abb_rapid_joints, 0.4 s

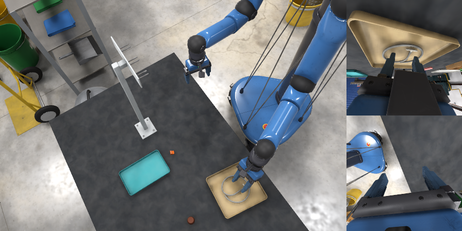R joints -30 27 80 2 -105 113, 527 50 981, 2 5 -100, 99 14 3, 94. L joints 42 9 82 4 -57 155, 488 563 882, 46 32 -83, -36 92 16, 48. Torso joints 790. Camera 707 766 2155, -2 -43 -90, -97 24 -10
T_ROB_R: MoveAbsJ [-29.9,26.7,80.5,2.0,-104.8,112.6], vmax, fine, tool0;
T_ROB_R: g_MoveTo 94.0;
T_ROB_L: MoveAbsJ [42.0,8.9,81.6,4.5,-56.6,155.2], vmax, fine, tool0;
T_ROB_L: g_MoveTo 48.1;
Set_torso [789.5];

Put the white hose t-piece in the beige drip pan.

T_ROB_R: MoveAbsJ [-29.9,26.6,80.6,2.0,-104.8,112.6], vmax, fine, tool0;
T_ROB_L: MoveAbsJ [42.0,7.8,86.9,4.3,-60.8,155.5], vmax, fine, tool0;
